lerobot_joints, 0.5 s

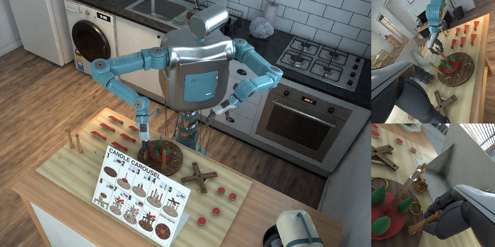R joints 89 88 -99 127 -132 59 -116, 416 -392 1027, 0 0 -100, 98 -19 0, 5, tips 15 36 124, 24 55 125, 6 57 125. L joints 95 14 -75 78 102 -72 -23, 478 -48 1181, 0 0 -100, -5 100 0, 96, tips 15 12 123, 21 -106 124, 4 -106 125. Torso joints 388. Base. Camera 1460 -623 2264, -66 27 -70, 31 95 8
{"right_j1.pos": 89.3, "right_j2.pos": 87.7, "right_j3.pos": -99.3, "right_j4.pos": 127.3, "right_j5.pos": -132.2, "right_j6.pos": 59.0, "right_j7.pos": -116.0, "right_grip.pos": 5, "right_thumb_x.pos": 15.0, "right_thumb_y.pos": 35.8, "right_thumb_z.pos": 124.0, "right_index_x.pos": 24.4, "right_index_y.pos": 54.8, "right_index_z.pos": 125.3, "right_middle_x.pos": 6.2, "right_middle_y.pos": 56.8, "right_middle_z.pos": 125.3, "left_j1.pos": 95.4, "left_j2.pos": 13.8, "left_j3.pos": -74.6, "left_j4.pos": 77.9, "left_j5.pos": 102.4, "left_j6.pos": -71.5, "left_j7.pos": -23.3, "left_grip.pos": 100, "left_thumb_x.pos": 15.2, "left_thumb_y.pos": 12.0, "left_thumb_z.pos": 123.1, "left_index_x.pos": 21.2, "left_index_y.pos": -105.7, "left_index_z.pos": 124.2, "left_middle_x.pos": 4.1, "left_middle_y.pos": -106.2, "left_middle_z.pos": 125.3, "t1.pos": 387.8, "forward.pos": 0.0, "left.pos": 0.0, "turn_left.pos": 0.0}

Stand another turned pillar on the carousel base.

{"right_j1.pos": 89.2, "right_j2.pos": 87.6, "right_j3.pos": -99.3, "right_j4.pos": 127.2, "right_j5.pos": -132.2, "right_j6.pos": 59.0, "right_j7.pos": -115.9, "right_grip.pos": 11, "right_thumb_x.pos": 14.8, "right_thumb_y.pos": 32.2, "right_thumb_z.pos": 124.3, "right_index_x.pos": 24.6, "right_index_y.pos": 58.0, "right_index_z.pos": 125.5, "right_middle_x.pos": 6.0, "right_middle_y.pos": 60.3, "right_middle_z.pos": 125.0, "left_j1.pos": 95.4, "left_j2.pos": 13.8, "left_j3.pos": -74.6, "left_j4.pos": 77.9, "left_j5.pos": 102.5, "left_j6.pos": -71.5, "left_j7.pos": -23.3, "left_grip.pos": 100, "left_thumb_x.pos": 15.1, "left_thumb_y.pos": 12.0, "left_thumb_z.pos": 123.1, "left_index_x.pos": 21.2, "left_index_y.pos": -105.7, "left_index_z.pos": 124.2, "left_middle_x.pos": 4.1, "left_middle_y.pos": -106.2, "left_middle_z.pos": 125.3, "t1.pos": 387.8, "forward.pos": 0.0, "left.pos": 0.0, "turn_left.pos": 0.0}
